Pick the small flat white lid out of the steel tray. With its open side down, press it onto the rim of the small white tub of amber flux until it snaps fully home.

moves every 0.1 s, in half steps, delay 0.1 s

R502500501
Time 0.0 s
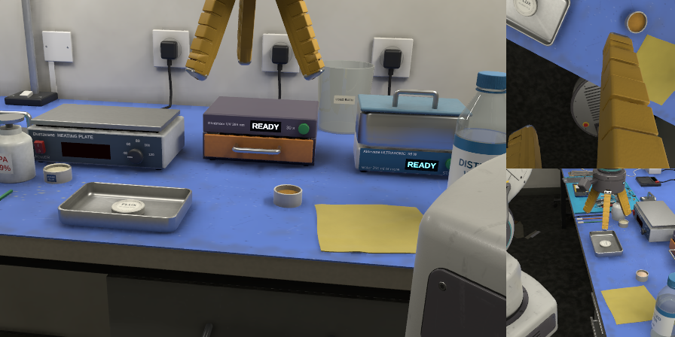C519 R501527405500600500579500561101e534423366

R502506501
R502518501e500518500
R502534501e500536500
R500548500e499546502
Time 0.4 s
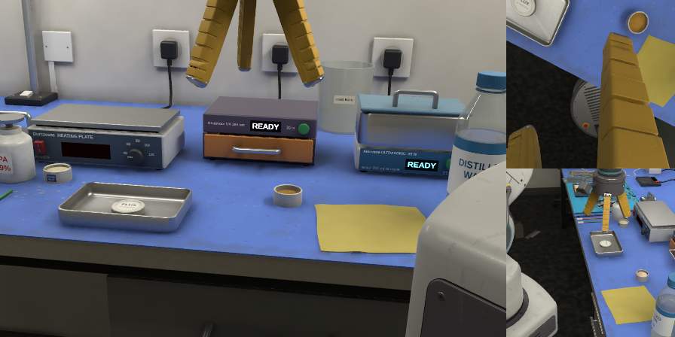C519 R502530405500600500579500561101e534425366

R500550500e498546503
R502546501e499544502
R502540501e500540500
R502534501e501536498
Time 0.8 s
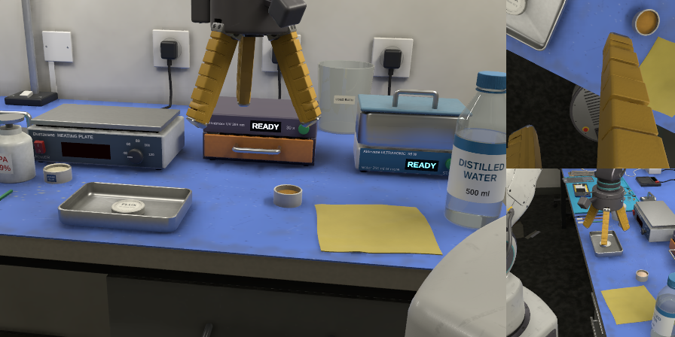C519 R501541405500600500579500561101e534435367

R502522501e504530493
hold
hold
hold
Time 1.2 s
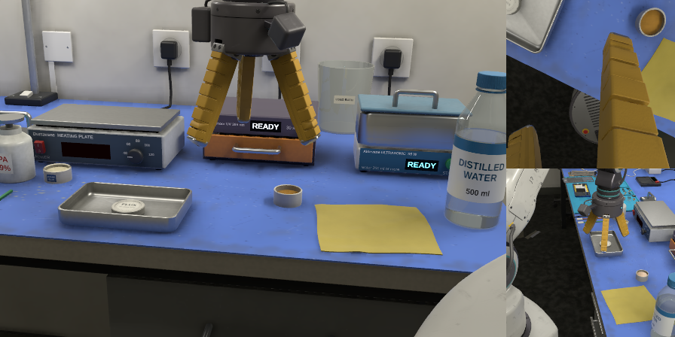C519 R502544405500600500579500561101e535441366

hold
hold
R488504505500494500460
R471508511500490500460
R445514524500486500460
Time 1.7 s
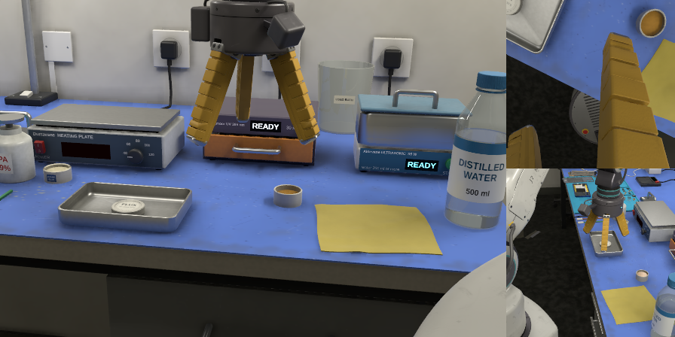C519 R501545405500600500578500562101e534441366

R424522532500484500500
R412530537500484500500
R408536539502484501460
R414542538502484501460
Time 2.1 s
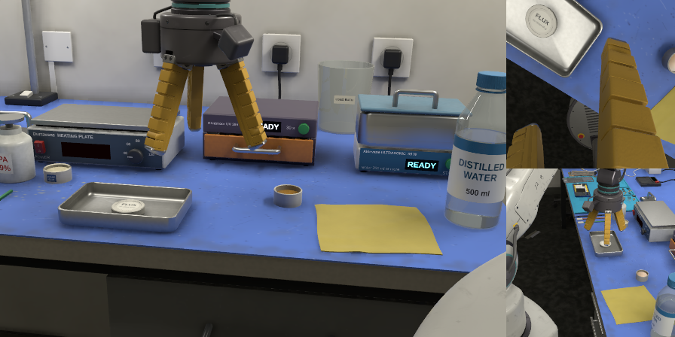C519 R485549411501600499571500571092e524453371

R420546535502482501465
R434546531502484501500
R447546525502484501500
R465538517502486501500
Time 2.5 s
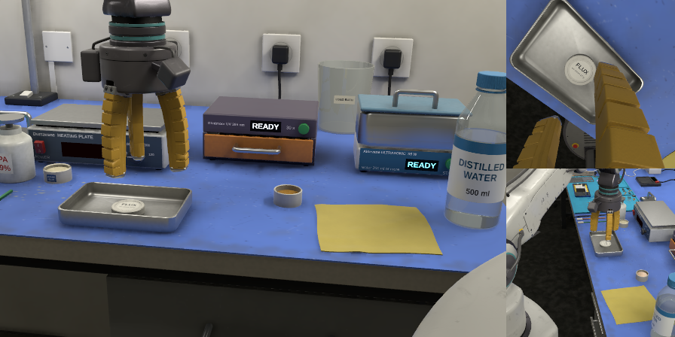C519 R468559418501600499562500579059e513476376

R481526510501488503500
R493512505501492503500
R499504502502496501500
hold
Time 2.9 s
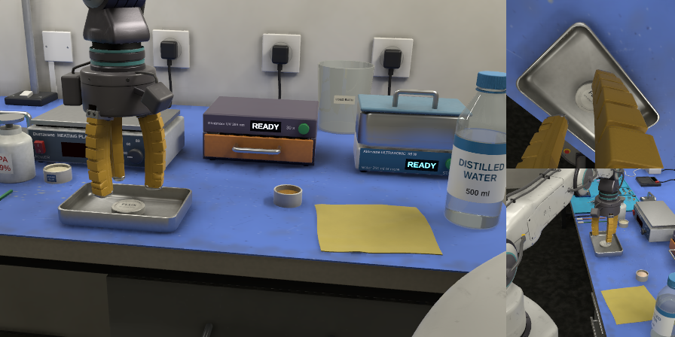C519 R462565420501600499554500584050e510489377

hold
hold
hold
R503496502
hold
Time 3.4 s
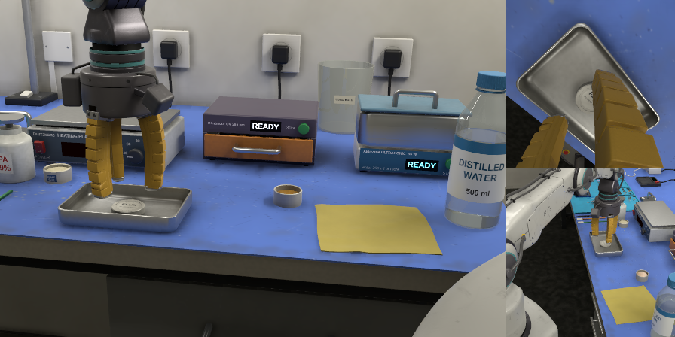C519 R462565420500600500554500584050e510489377

hold
R502500501500500500500
hold
hold
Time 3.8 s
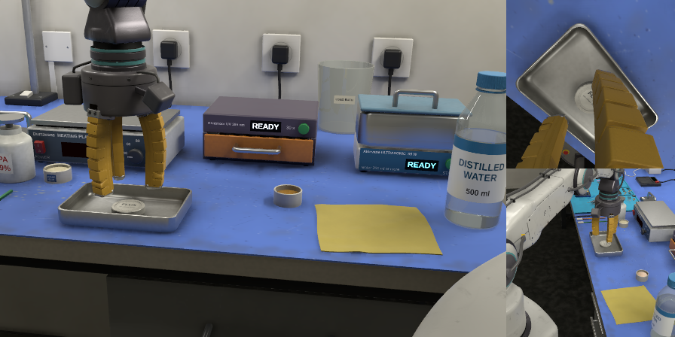C519 R462565420500600500554500584050e510489377

R503508499
R503520499
R503526499
R502526501
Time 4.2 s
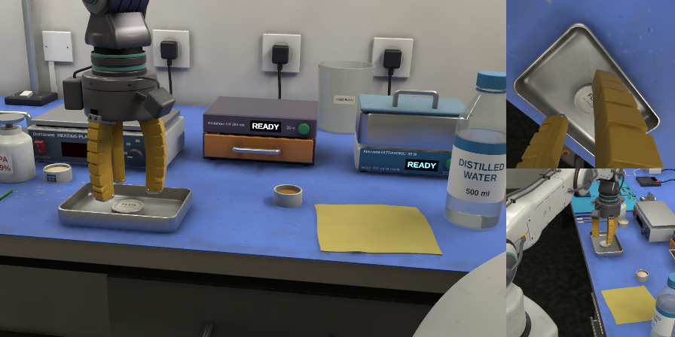C519 R462567420500600500554500584050e510490377

R503522499
R502516501
R502510501
hold
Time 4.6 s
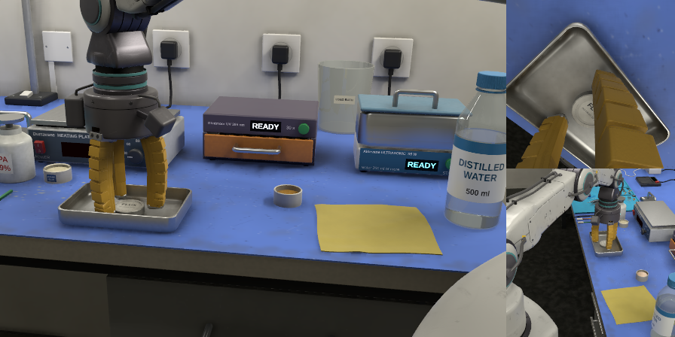C519 R463572420500600500554500584050e510493377

hold
R503500499500500500480
hold
hold
hold
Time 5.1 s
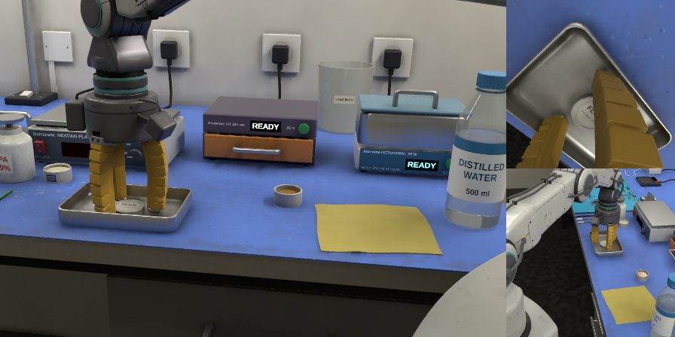C519 R463573420500600500554500584049e510493377

hold
hold
hold
hold
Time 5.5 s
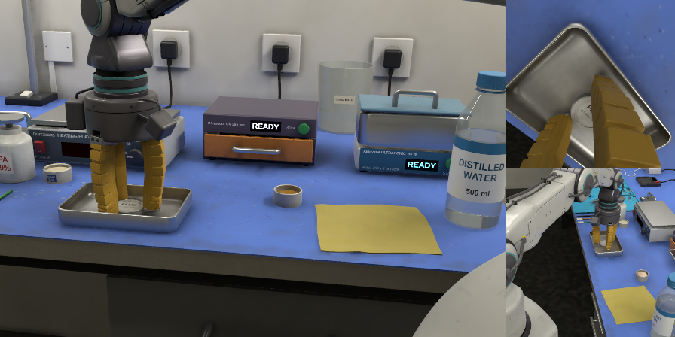C519 R463573420500600500554500584039e510493377

R502494501
R502488501
R500480500500500500490
R504474500
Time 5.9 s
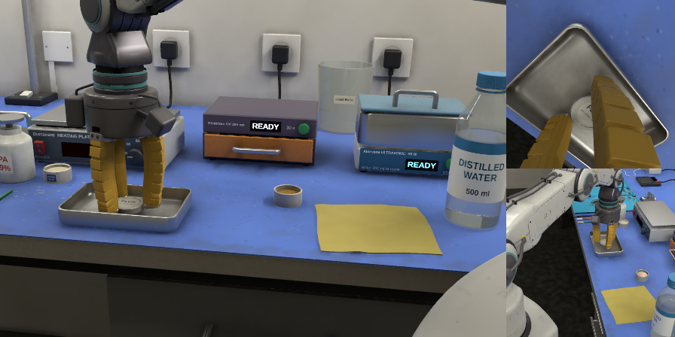C519 R463571420500600500554500584039e510493377

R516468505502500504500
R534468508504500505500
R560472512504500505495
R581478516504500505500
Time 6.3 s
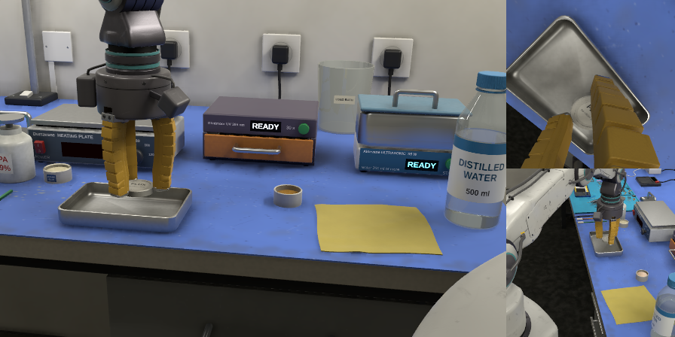C519 R467565422498600502554499584038e512482377

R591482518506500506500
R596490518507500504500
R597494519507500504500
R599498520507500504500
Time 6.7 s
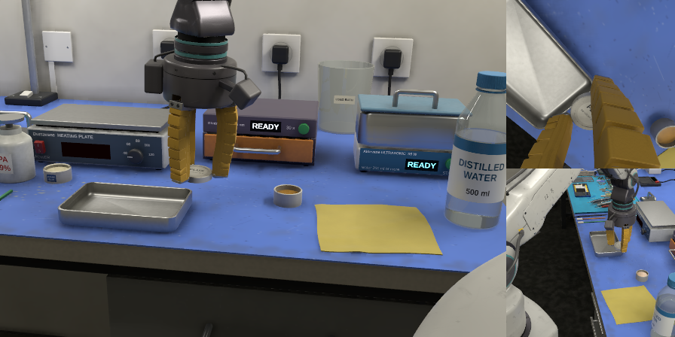C519 R487562426494600507554497584038e523465379

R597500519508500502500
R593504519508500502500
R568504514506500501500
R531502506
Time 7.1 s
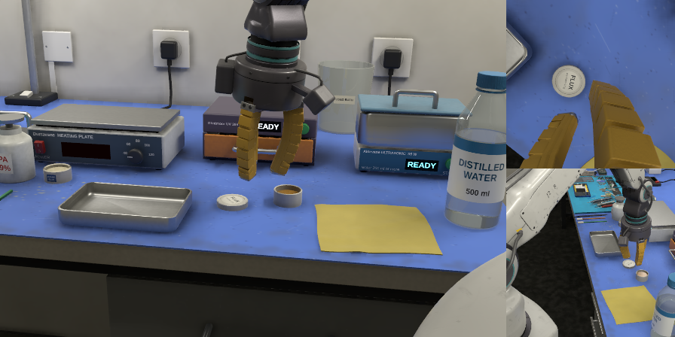C519 R507562430492599513554493584030e535456382

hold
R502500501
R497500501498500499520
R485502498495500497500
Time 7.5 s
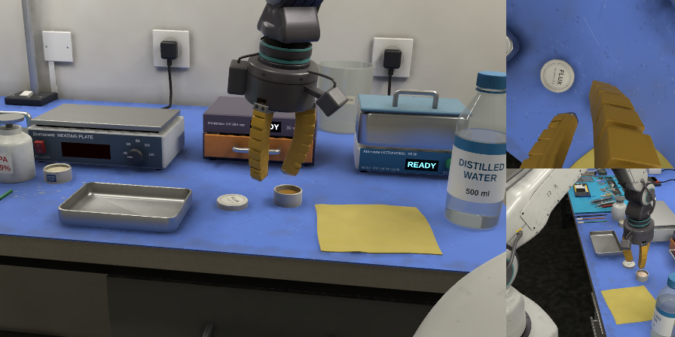C519 R508563431492599514554493584030e537455382

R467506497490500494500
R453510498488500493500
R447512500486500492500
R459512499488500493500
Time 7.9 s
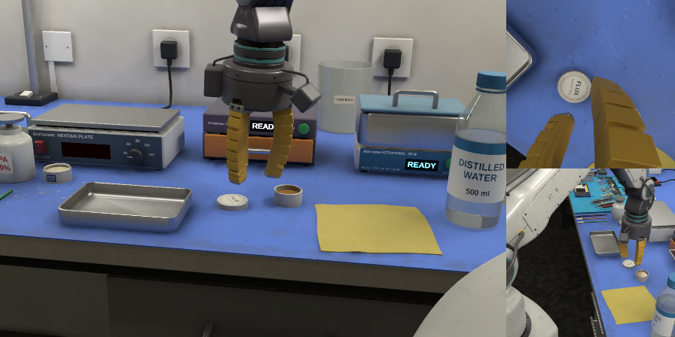C519 R500564430496600506554497584041e532460383

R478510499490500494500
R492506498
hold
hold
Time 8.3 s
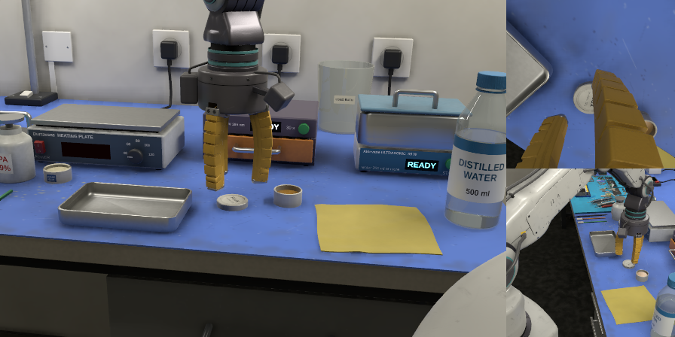C519 R496566430500600500554500584051e528468385

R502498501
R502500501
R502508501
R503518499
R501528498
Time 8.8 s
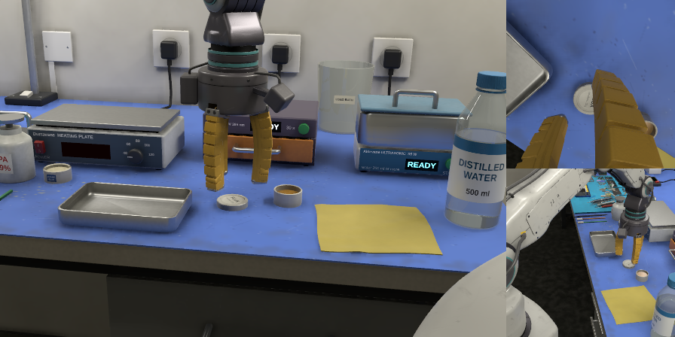C519 R496567430500600500554500584051e528469385

R501532498
R500524500
R502514501
R502508501
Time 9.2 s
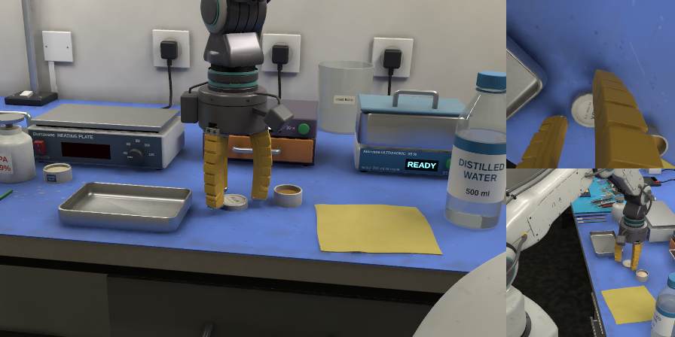C519 R496573430500600500554500584051e527472386

hold
hold
R500498500500500500478
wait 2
R503500499
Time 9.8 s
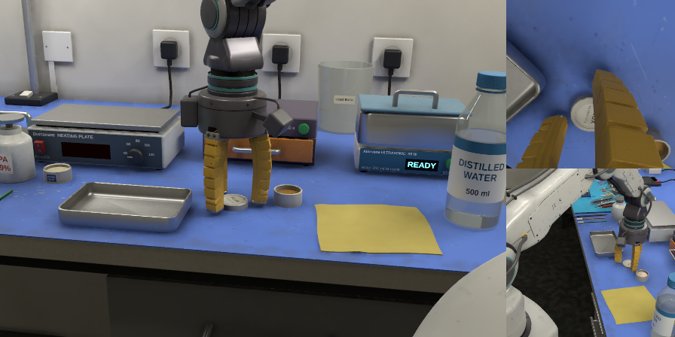C519 R496574430500600500554500584051e527473386

hold
hold
hold
hold
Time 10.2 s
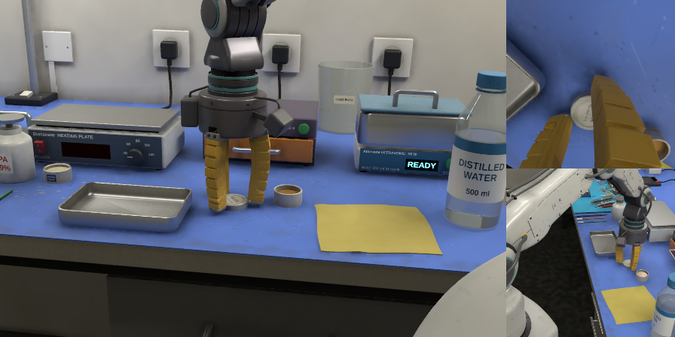C519 R496574430500600500554500584039e527473386

hold
hold
R502494501
R502486501500500500490
R500476500
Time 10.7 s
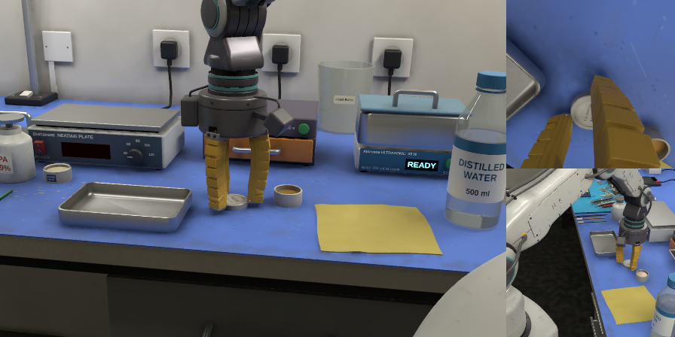C519 R496573430500600500554500584038e527473386

R503470499
R512464500505500503500
R524462502509500505500
R551466504510500506500
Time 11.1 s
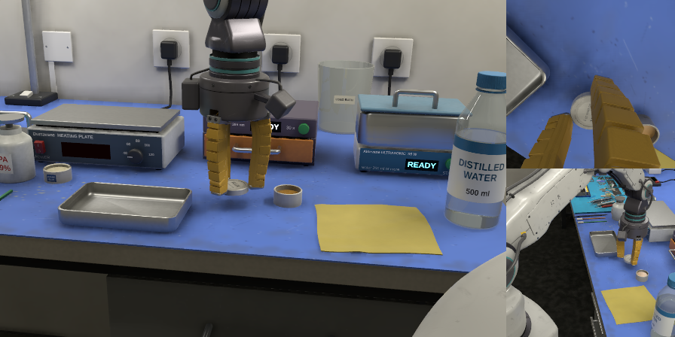C519 R497567430499600501554499584038e528467385

R572478507512500507495
R572492507515500506500
R557502505515500506500
R539508504513500505500
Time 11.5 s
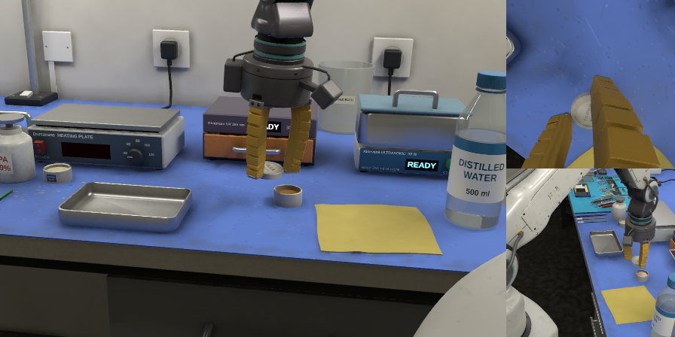C519 R509562431494599511554494584038e537456383

R525508505511500504500
R512504503505500503493
R506502501502500501504
R502500501
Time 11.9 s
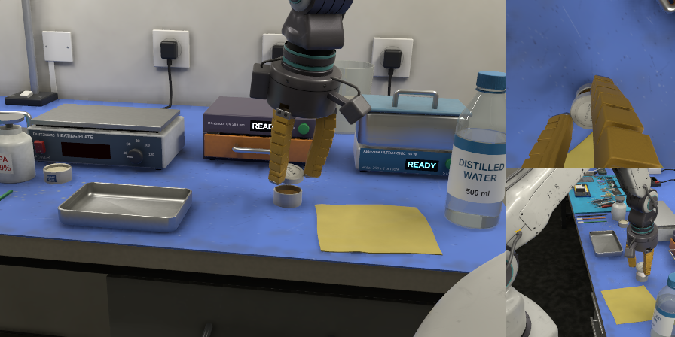C519 R515564432490598519554489584038e541453383

hold
hold
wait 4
R500502500
hold
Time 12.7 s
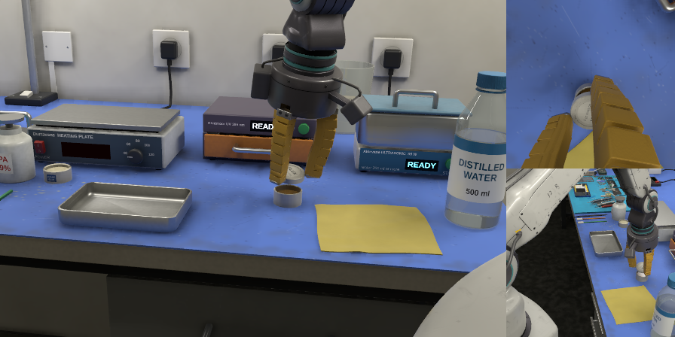C519 R515564432490598519554489584038e541453383

hold
hold
R501510498
R504520498
R503520499
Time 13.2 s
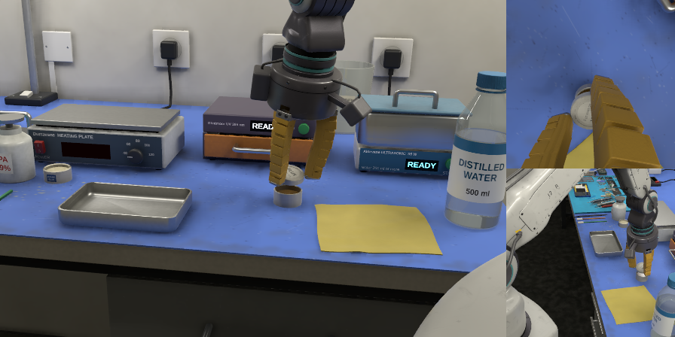C519 R515565432490598519554489584038e540454383

R502514501
R500510500
hold
R498502503
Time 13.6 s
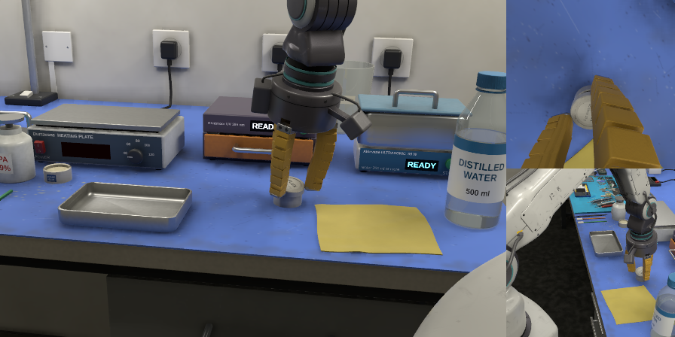C519 R515568432490598519554489584038e540456384

R498500508498500499500
R498502508489500496500
R499504506480500491500
R499508502475500488500
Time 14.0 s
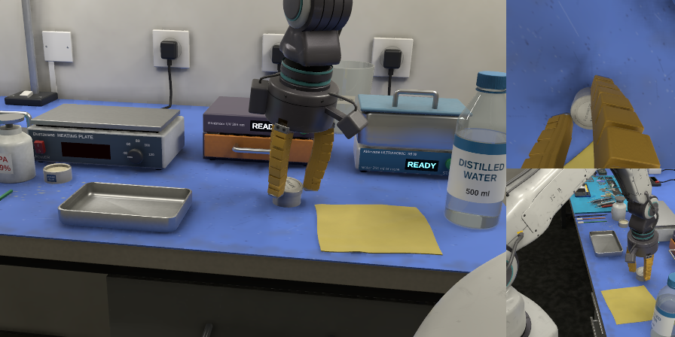C519 R515569433492598516554491584038e539458385

R499506502476500489500
R500504500485500494500
R502504501
hold
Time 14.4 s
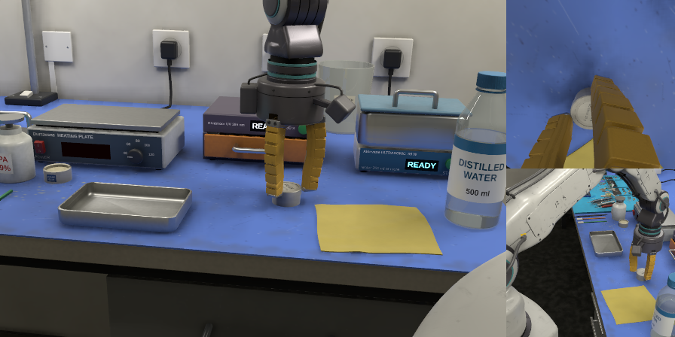C519 R514570434500600500553500585038e537465389

hold
R501512498
R501518498
R501524498500500500490
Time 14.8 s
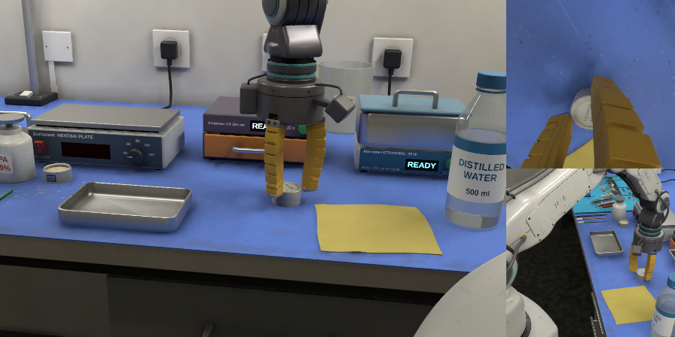C519 R514570434500600500553500585038e537466389

R502528497
R502528497
hold
hold
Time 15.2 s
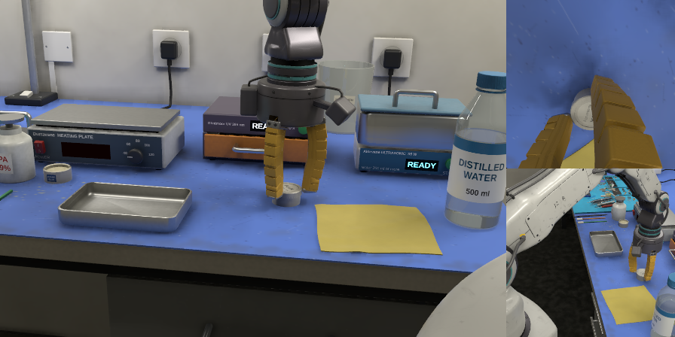C519 R514570434500600501553500585039e537466389

hold
hold
R501514498
R501504498498500499513
R501502498
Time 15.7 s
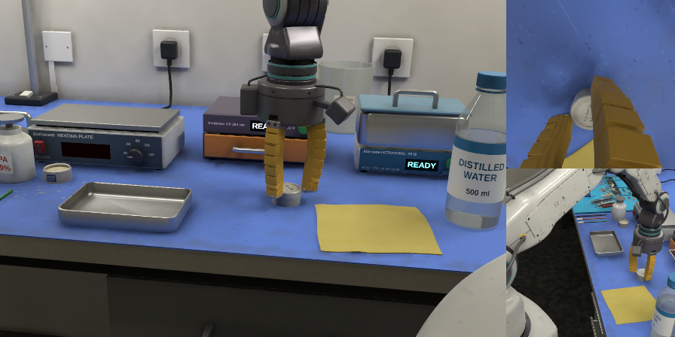C519 R514570434500600500553500585038e537466389

hold
hold
hold
R502500501
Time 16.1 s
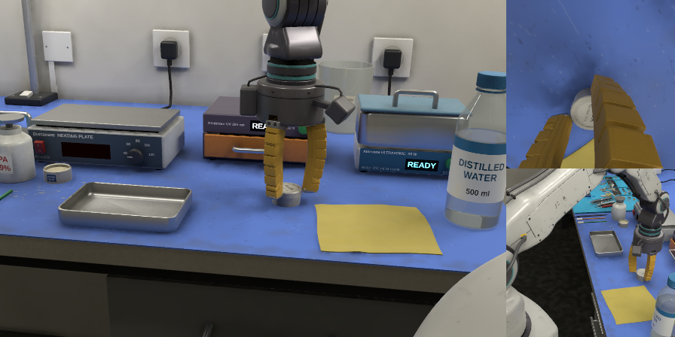C519 R514571433500600500553500585044e537466389

hold
hold
R500498500
R500490500
R500476500500500500529
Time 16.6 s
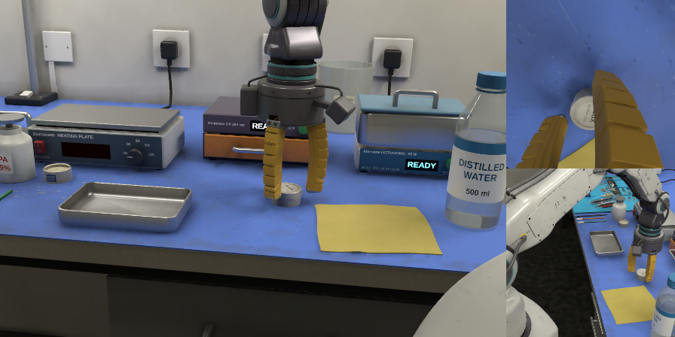C519 R514570434500600500553500585051e537466389

R500452500
R501432498
R503424499
R503428499
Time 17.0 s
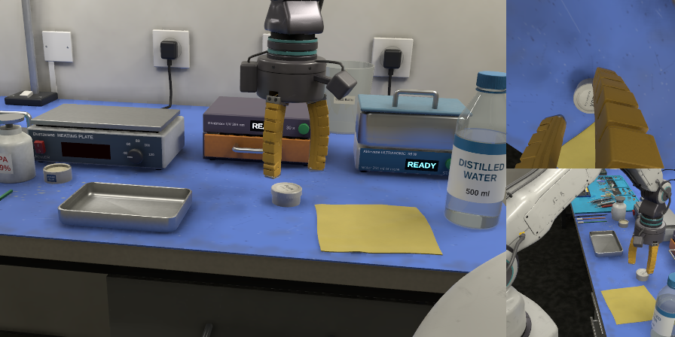C519 R514561434500600500553500584058e539460386

R502444501
R500466500
R500486500500500500500
hold
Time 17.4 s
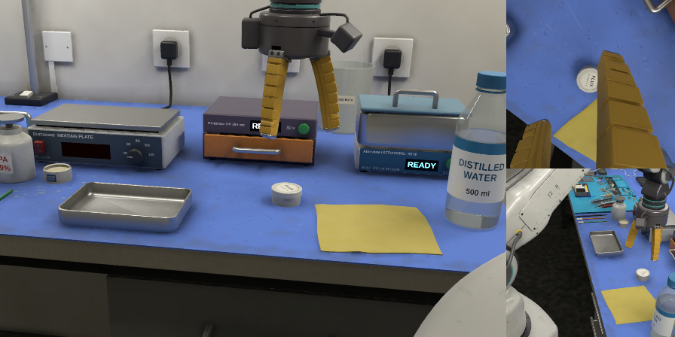C519 R515548433500600500553500584081e541453383

hold
hold
hold
hold
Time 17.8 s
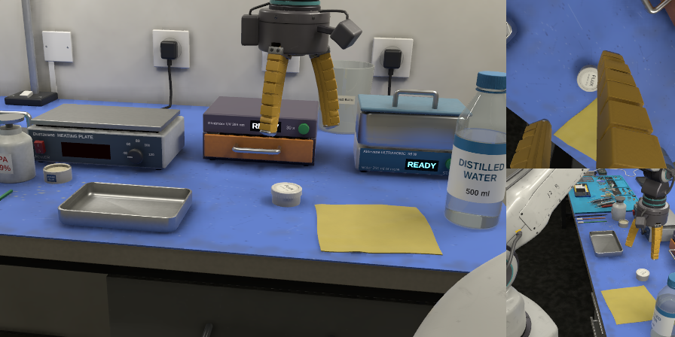C519 R514548433500600500553500585081e541453383

hold
hold
hold
hold
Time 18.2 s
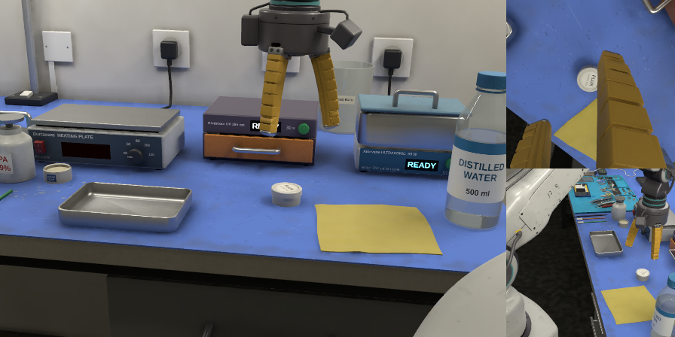C519 R514548433500600500553500585081e541453383

hold
hold
hold
hold
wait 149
done
